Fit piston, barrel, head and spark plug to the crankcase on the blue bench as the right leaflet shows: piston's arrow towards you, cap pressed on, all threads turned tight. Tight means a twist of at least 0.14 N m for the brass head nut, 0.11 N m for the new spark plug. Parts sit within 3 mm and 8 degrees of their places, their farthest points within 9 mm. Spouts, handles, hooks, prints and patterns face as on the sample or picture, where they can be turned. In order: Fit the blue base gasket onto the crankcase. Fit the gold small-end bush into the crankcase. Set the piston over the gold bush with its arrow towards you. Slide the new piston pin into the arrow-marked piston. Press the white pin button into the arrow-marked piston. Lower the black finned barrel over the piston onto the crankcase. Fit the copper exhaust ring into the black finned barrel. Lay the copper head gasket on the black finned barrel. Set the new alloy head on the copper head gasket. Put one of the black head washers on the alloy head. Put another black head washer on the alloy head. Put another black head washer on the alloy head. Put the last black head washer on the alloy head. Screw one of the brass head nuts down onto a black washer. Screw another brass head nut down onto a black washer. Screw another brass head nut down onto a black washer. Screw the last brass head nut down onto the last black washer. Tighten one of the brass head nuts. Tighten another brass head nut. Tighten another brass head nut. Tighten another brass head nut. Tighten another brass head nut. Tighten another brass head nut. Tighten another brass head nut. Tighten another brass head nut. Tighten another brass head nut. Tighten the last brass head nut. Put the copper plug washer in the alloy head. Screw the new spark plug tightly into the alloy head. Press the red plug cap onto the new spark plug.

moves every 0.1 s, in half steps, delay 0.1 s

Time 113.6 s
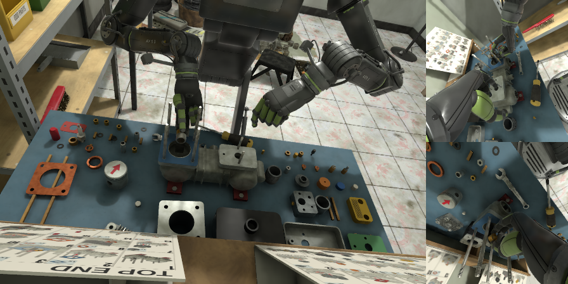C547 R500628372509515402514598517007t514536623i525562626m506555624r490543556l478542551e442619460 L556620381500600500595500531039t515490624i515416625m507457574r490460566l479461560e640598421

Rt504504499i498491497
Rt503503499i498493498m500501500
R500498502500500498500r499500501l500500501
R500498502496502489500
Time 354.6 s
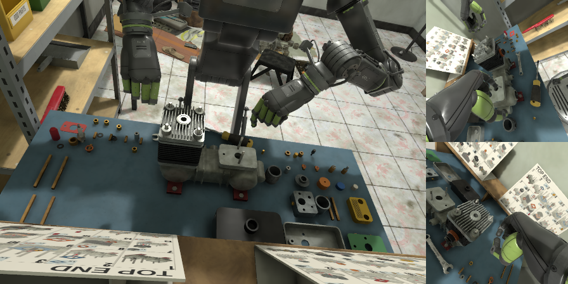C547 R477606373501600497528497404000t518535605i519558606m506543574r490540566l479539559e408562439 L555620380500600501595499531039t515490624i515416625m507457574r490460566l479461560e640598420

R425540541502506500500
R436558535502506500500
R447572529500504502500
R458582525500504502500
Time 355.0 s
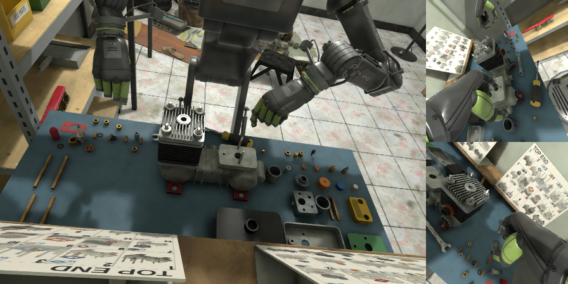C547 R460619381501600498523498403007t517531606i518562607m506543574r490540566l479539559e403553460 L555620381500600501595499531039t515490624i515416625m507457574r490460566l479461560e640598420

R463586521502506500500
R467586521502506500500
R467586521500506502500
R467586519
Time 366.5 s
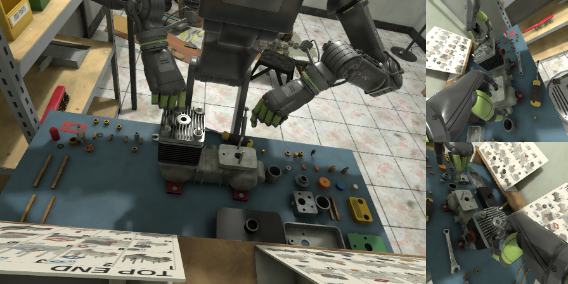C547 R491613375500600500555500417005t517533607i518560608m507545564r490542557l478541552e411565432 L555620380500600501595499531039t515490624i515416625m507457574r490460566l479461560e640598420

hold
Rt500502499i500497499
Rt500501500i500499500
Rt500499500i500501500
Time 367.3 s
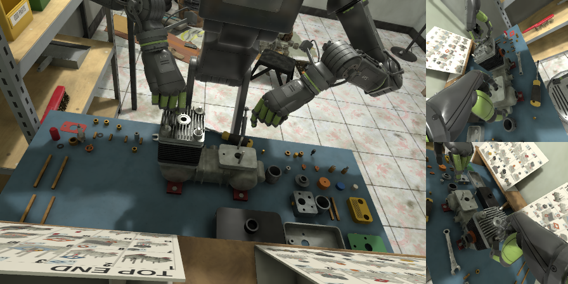C547 R491613375500600500555500417011t517528607i518564608m507544564r490542557l478541552e411565432 L555620380500600501595499531039t515490624i515416625m507457574r490460566l479461560e640598420

Rm500500506
R500496502m499500506r500500502l501498503
R500482502r500500502l501499503
R500468502r500500502l501499503
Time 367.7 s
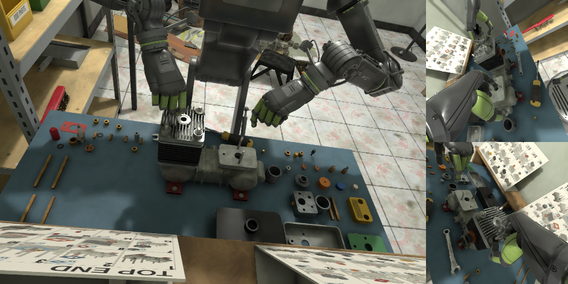C547 R491613375500600500555500417014t517527606i517567608m506544571r490541561l478540555e411565432 L555620380500600501595499531039t515490624i515416625m507457574r490460566l479461560e640598420

R502464502m500500501r500500502
R502466502r500500502l500500502
R502478502r500500502
hold
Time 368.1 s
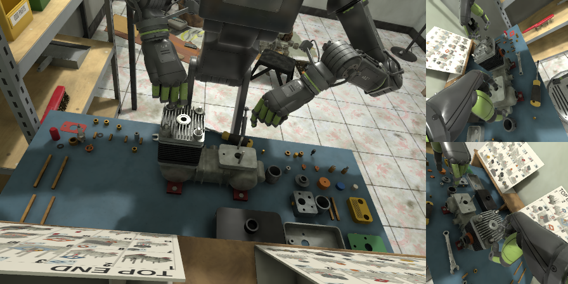C547 R491606375500600500555500417013t517527606i517567608m506544574r490541564l479539559e410563432 L555620380500600501595499531039t515490624i515416625m507457574r490460566l479461560e640598420

Rr500499501
hold
R496500503t500499500i500501499r500499501
R474506501500506502500
R447514500498512502500
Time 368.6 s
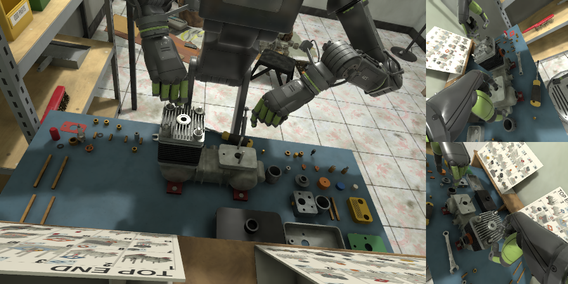C547 R490606375500600500555500417014t517526606i517567608m506544574r490540566l478539559e410563434 L555620380500600501595499531039t515490624i515416625m507457574r490460566l479461560e640598420

R424520499498516502500
R408524500498520502500
R402526499498522502500
R402528497500522502500
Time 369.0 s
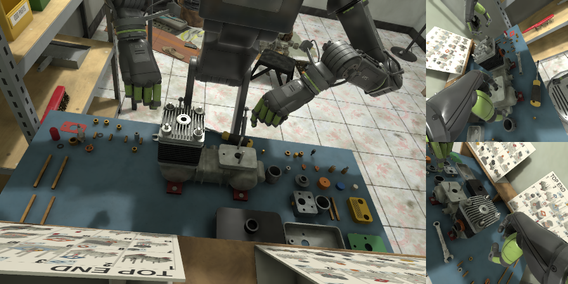C547 R476610374498600499545500411015t517526606i517568607m506544574r490540566l478539559e406560444 L555620380500600501595499531039t515490624i515416625m507457574r490460566l479461560e640598420

R402530497500520502500
R404532497498520502500
R408536498498522502500
R410544499499522504500
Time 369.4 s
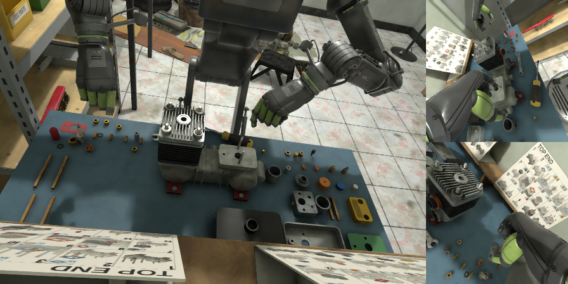C547 R454617372497600499530500405015t517526606i517568607m506544574r490540566l478539559e403554456 L555620380500600501595499531039t515490624i515416625m507457574r490460566l479461560e640598420

R416554498499522504500
R422564497498522502500
R430570497498522502500
R436574498499522504500
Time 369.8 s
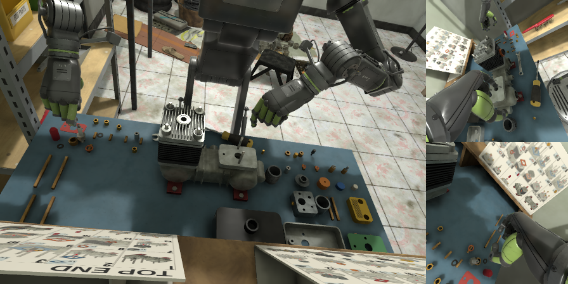C547 R433631371496600499512500401015t517526606i517568607m506544574r490540566l478539559e403554459 L555620380500600501595499531039t515490624i515416625m507457574r490460566l479461560e640598420

R443576501499520504500
R447576502498518502500
R465570509500512502500
R482562514500506502500
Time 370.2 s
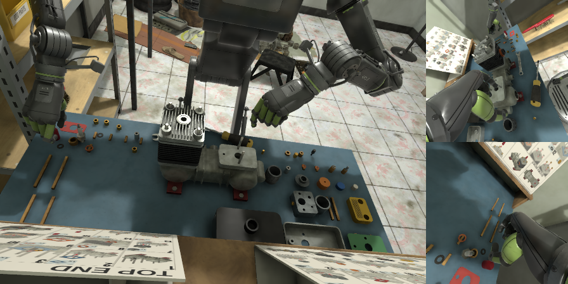C547 R420649370494600500497500400015t517526606i517568607m506544574r490540566l478539559e404560455 L555620380500600501595499531039t515490624i515416625m507457574r490460566l479461560e640598420

R493556516
R499546515
R502526510
hold
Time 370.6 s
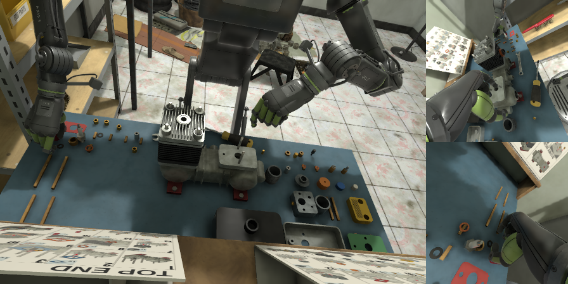C547 R418661373494600500495500400015t517526606i517568607m506544574r490540566l478539559e404564453 L555620380500600501595499531039t515490624i515416625m507457574r490460566l479461560e640598420

hold
hold
hold
hold
R498508509
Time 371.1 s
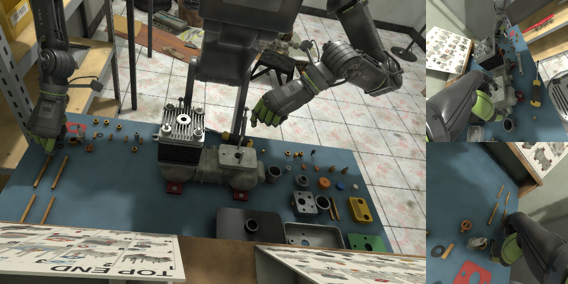C547 R418661373493600500495500400015t517526606i517568607m506544574r490540566l478539559e405564453 L555620380500600501595499531039t515490624i515416625m507457574r490460566l479461560e640598420

R496518513
R498522511
R501518504e502506491
R502510502
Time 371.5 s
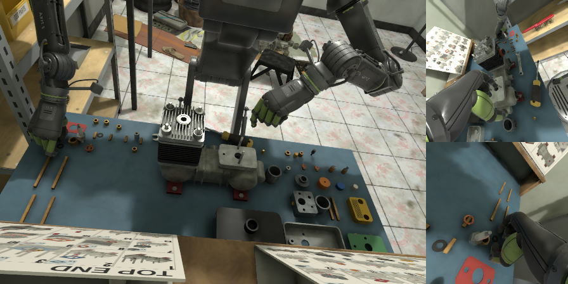C547 R418665374494600500495499400015t517526606i517568607m506544574r490540566l478539559e405566452 L555620381500600501595499531039t515490624i515416625m507457574r490460566l479461560e640598420

Ri500500501
hold
hold
R497502505t500501500
Ri499501502
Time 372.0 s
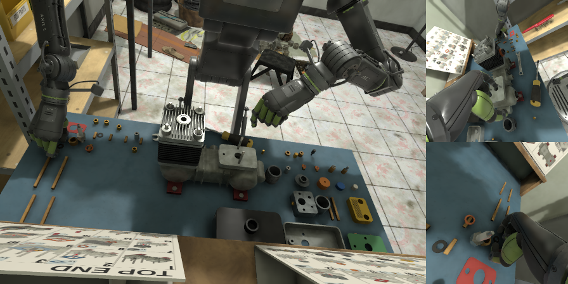C547 R418665374493600499495499400014t517526606i518567607m506544574r490540566l478539559e405566452 L555620380500600501595499531039t515490624i515416625m507457574r490460566l479461560e640598420

R497502507
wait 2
Rt501505500i500496501
R495502505500502500500
Ri500495500
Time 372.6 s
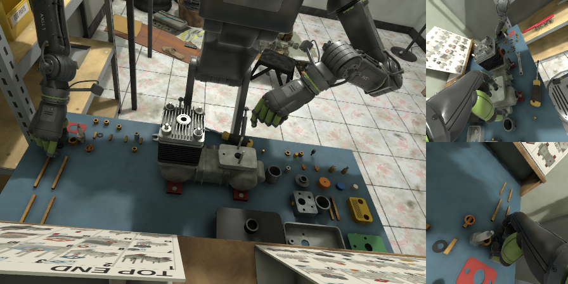C547 R418665374494600499495498400009t518530606i518565608m506544574r490540566l478539559e405566452 L555620380500600501595499531039t515490624i515416625m507457574r490460566l479461560e640598420

Rt500502500i501495500
hold
Rt499501500i500495500
Rt500502500i500496500
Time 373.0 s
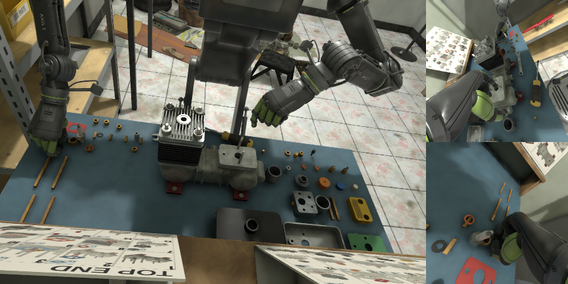C547 R417665374494600499495498400005t518532606i519560607m506544574r490540566l478539559e405566452 L555620380500600501595499531039t515490624i515416625m507457574r490460566l479461560e640598420

Rt500498500i499500500
Rt500501499i500498499m500500499r500500498l501500499
R499502504t500502498m500500497r500500497l501500497
R499500504t500503499i500497499m500500497r500500497
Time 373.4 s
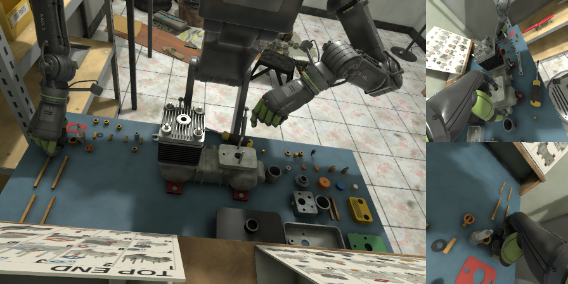C547 R417665374494600499495498400004t517532606i518559607m506544572r490540564l479539558e405566452 L555620380500600501595499531039t515490624i515416625m507457574r490460566l479461560e640598420

R499492504m500500497r500500497l501500497
R499484504m500500497r500500497
R502470502m500500497r500500497l500500498
R502464502t500501499i500497499m500500497r500501498l500501499
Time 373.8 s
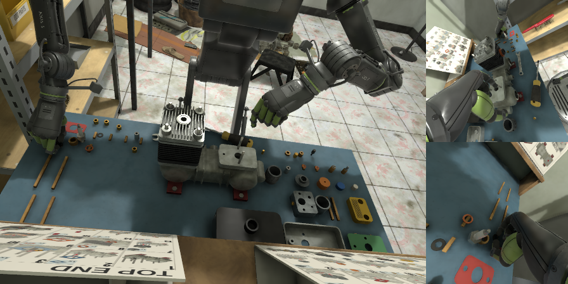C547 R417662374494600499495499400004t517533606i518560607m506544568r490540561l479539555e404563454 L555620380500600501595499531039t515490624i515416625m507457574r490460566l479461560e640598420

R502476502
R502490502l500501500
Rm500500501
hold
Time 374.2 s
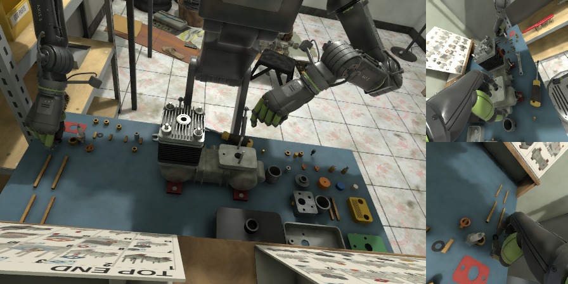C547 R417660374494600499495499400004t518533606i518560608m506544567r490541560l479540554e404562454 L555620380500600501595499531039t515490624i515416625m507457574r490460566l479461560e640598420

R502494500
R506474491
R513452481
R522438475500498500500
R534434475500496500500
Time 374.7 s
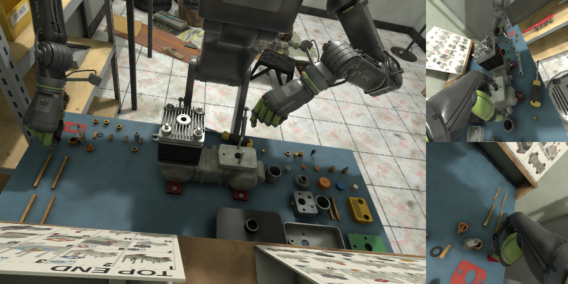C547 R419653372494600499495499400004t518533606i518560608m506544568r490541560l479540554e404559455 L555620380500600501595499531039t515490624i515416625m507457574r490460566l479461560e640598420

R555436477500492500500
R576442481500490500500
R586444483498488500500
R587444485498488500500
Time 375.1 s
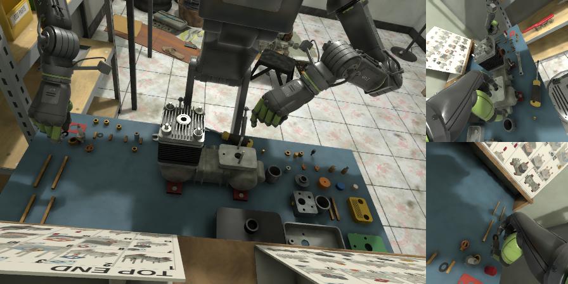C547 R432640367494600499502499400004t518533606i518560608m506544568r490541560l479540554e404559454 L555620380500600501595499531039t515490624i515416625m507457574r490460566l479461560e640598420

R587444485500488500500
R587444485500488498500
R589446485500488498500
R586446483500488500500e511514453
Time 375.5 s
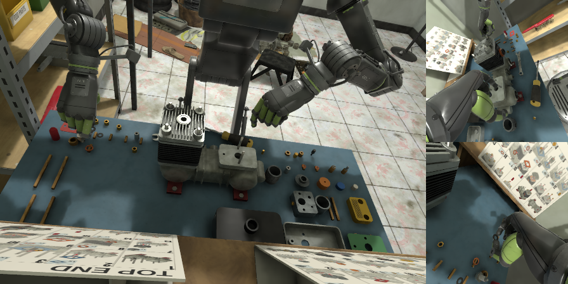C547 R451628364494600498511498401004t518533606i518560608m506544568r490541560l479540554e405562447 L555620380500600501595499531039t515490624i515416625m507457574r490460566l479461560e640598420

R586444483498488500500e514508446
R587444485498486500500
R587446485500486500500
R587446485500488500500
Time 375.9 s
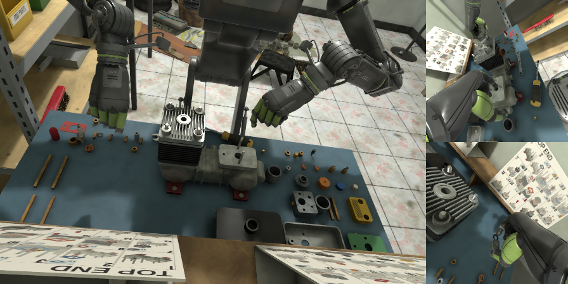C547 R467618361494600496519498402004t518533606i518560608m506544568r490541560l479540554e408563438 L555620380500600501595499531039t515490624i515416625m507457574r490460566l479461560e640598420

R587446485500488498500
R581452486500488498500
R561480490500492500500
R540506494498494500500
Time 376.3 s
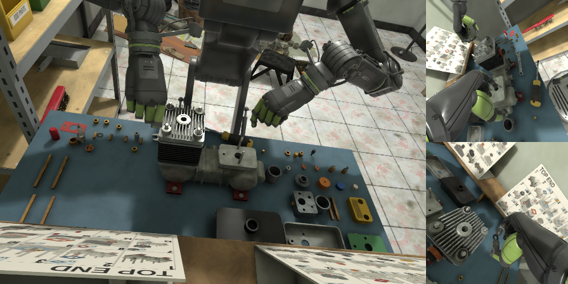C547 R487606358495600496529498404004t518533606i518560608m506544568r490541560l479540554e417566421 L555620380500600501595499531039t515490624i515416625m507457574r490460566l479461560e640598420

R518512498
hold
hold
hold
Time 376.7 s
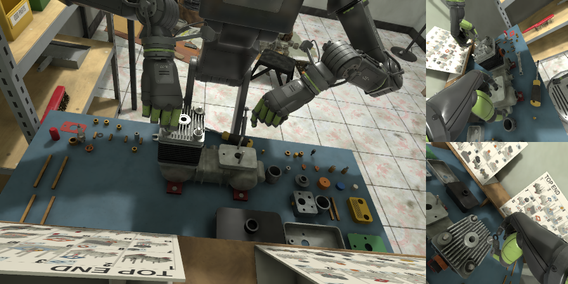C547 R491608357495600495531497405004t518533606i518560608m506544568r490541560l479540554e418567420 L555620380500600501595499531039t515490624i515416625m507457574r490460566l479461560e640598420

hold
hold
R500504502
R500510502
R500512502502500498500
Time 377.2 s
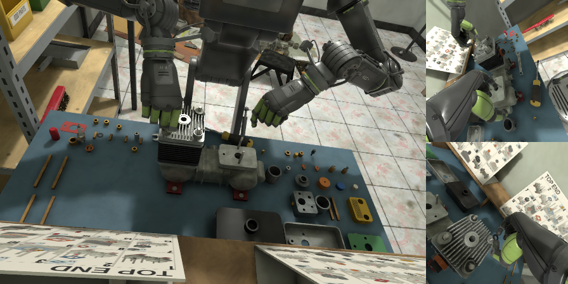C547 R490609357495600495531497405004t518533606i518560608m506544568r490541560l479540554e418567420 L555620380500600501595499531039t515490624i515416625m507457574r490460566l479461560e640598420

R502510502
R502512502500500500500
R503512504
R500506502
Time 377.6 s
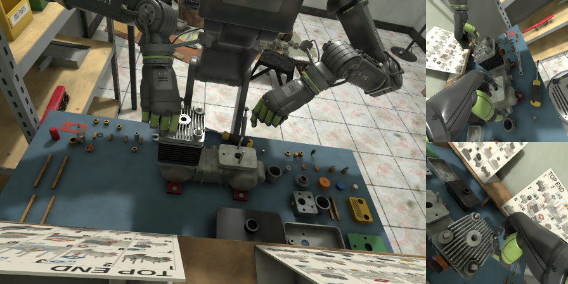C547 R491613357496600496531497405004t518533606i518560608m506544568r490541560l479540554e418569420 L555620380500600501595499531039t515490624i515416625m507457574r490460566l479461560e640598420

R500500502
hold
hold
Rt500501500i500498499
Rt499500500i500499500
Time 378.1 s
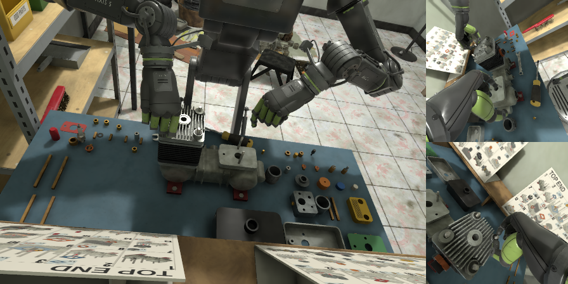C547 R490613357496600496531497405004t518533606i518560608m506544568r490541560l479540554e418569420 L555620380500600501595499531039t515490624i515416625m507457574r490460566l479461560e640598420

Rt500498500i500502500
Rt500495501i499505500
Rt500495500i499507500m500500502r500500502l500500501
Rm500500504l500499502
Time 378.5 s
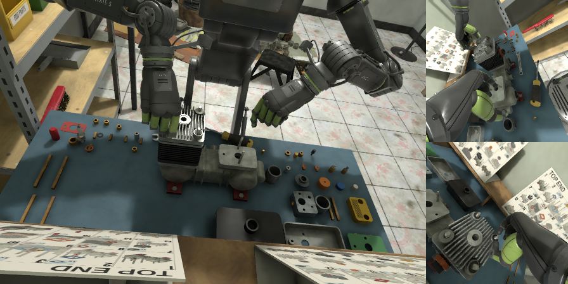C547 R490613357496600496531497405011t517528607i518564608m506544568r490541560l478540554e418569420 L555620380500600501595499531039t515490624i515416625m507457574r490460566l479461560e640598420

Rm500500505r500500502l501498503
Rr500500502l501499503
R500490502m500500502r500500502
R500474502r500500502
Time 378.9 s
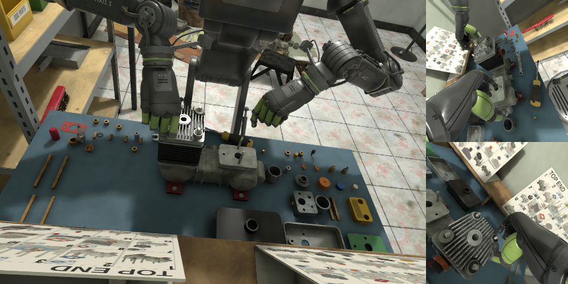C547 R490612357496600496531497405013t517527606i517567608m506543573r490541563l479539558e418569420 L555620380500600501595499531039t515490624i515416625m507457574r490460566l479461560e640598420

R502464502m500500501r500500502l500500501
R502464502l500500501
R502474502r500500502l500500501
R500486502
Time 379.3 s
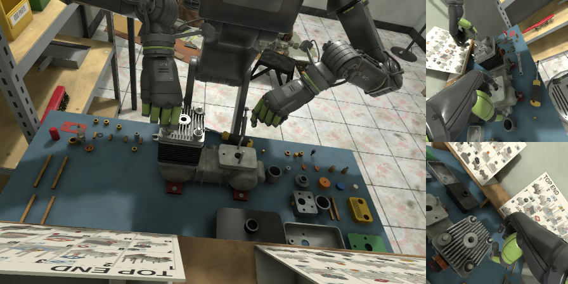C547 R491606357495600496531497405013t517527606i517567608m506543574r490541566l479539559e418567419 L555620380500600501595499531039t515490624i515416625m507457574r490460566l479461560e640598420

hold
hold
hold
R494498509500490500500t500499500i500501500
R485498519500478500500e478484531
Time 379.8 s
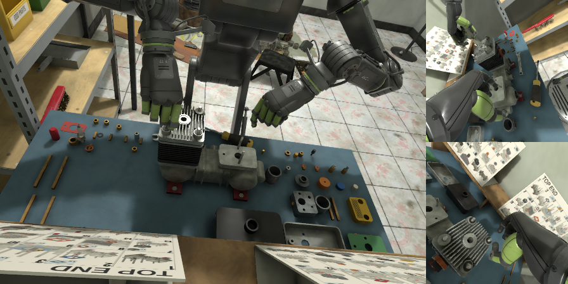C547 R490605357495600496532497405013t517527606i517567608m506543574r490541566l479539559e417566421 L555620380500600501595499531039t515490624i515416625m507457574r490460566l479461560e640598420

R475500529500464500500
R468500535502454500500
R465504538502448500500
R464506536500446500500
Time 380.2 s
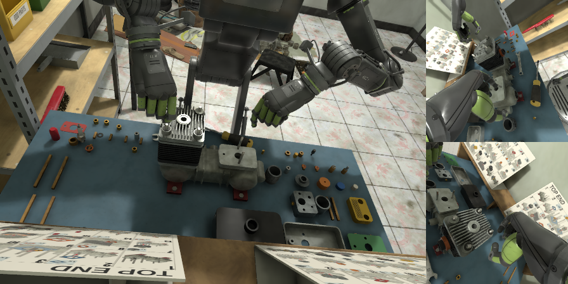C547 R485606362496600496554498416014t517526606i517568608m506543574r490541566l479539559e412563429 L555620380500600501595499531039t515490624i515416625m507457574r490460566l479461560e640597420

R464510536500446500500
R466514533502446500500
R465518531502446500500
R467522531502444500500
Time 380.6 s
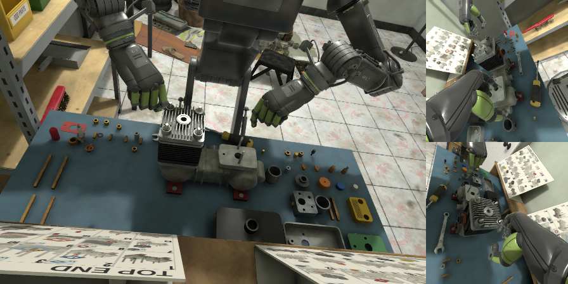C547 R477609370499600495586499449014t517526606i517568608m506543574r490541566l479539559e407560441 L555620380500600501595499531039t515490624i515416625m507457574r490460566l479461560e640597420

R467524531500444500500
R469528529500444500500
R469530529500444502500
R469532527500444502500
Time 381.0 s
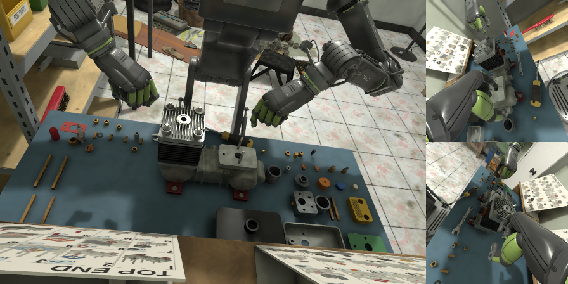C547 R470614376501600496599498483014t517526606i517568608m506543574r490541566l479539559e406560442 L555620380500600501595499531039t515490624i515416625m507457574r490460566l479461560e640597420

R469534527502446502500
R469534527502446502500
R467532527500444502500
R469532527500446502500e508506478
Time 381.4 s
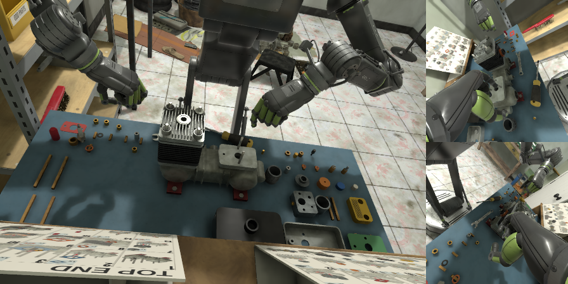C547 R461623382502600497596499529014t517526606i517568608m506543574r490541566l479539559e408564439 L555620380500600501595499531039t515490624i515416625m507457574r490460566l479461560e640597420

R469532527500446502500e509508476
R468532525500446502500
R469534527500446502500
R469534527500446502500
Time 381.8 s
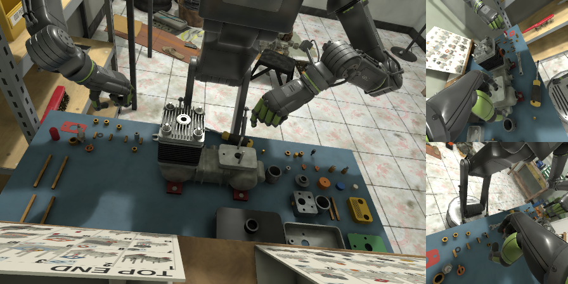C547 R455629386503600498579499561014t517526606i517568608m506543574r490541566l479539559e409566436 L555620380500600501595499531039t515490624i515416625m507457574r490460566l479461560e640598420

R470534524500446502500
R473536520500446502500
R478540512501446504500
R485542505501446504500
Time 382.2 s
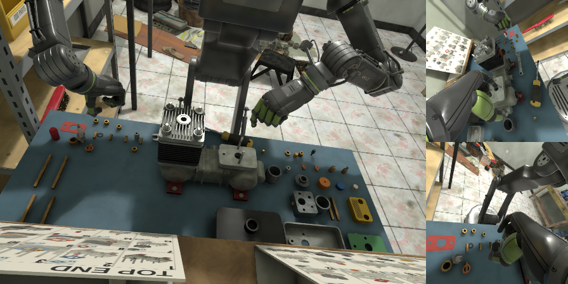C547 R447639391502600499543500590015t517526606i517568608m506543574r490541566l479539559e412570431 L555620380500600501595499531039t515490624i515416625m507457574r490460566l479461560e640598420

R490544500500448502500
R493546497500450502500
R495548495500456502500e521516471
R495550495498464500500
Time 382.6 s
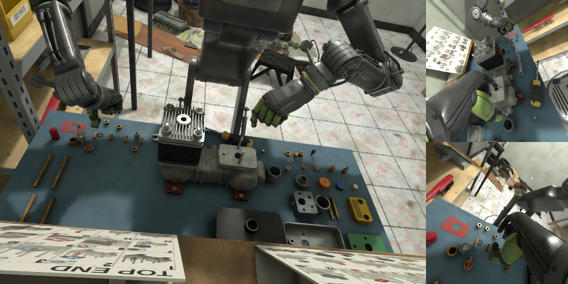C547 R445648391501600500510500599015t517526606i517568608m506543574r490541566l479539559e416574427 L555620380500600501595499531039t515490624i515416625m507457574r490460566l479461560e640598420

R491550498498478500500
R488546502500490502500
R492528502
hold
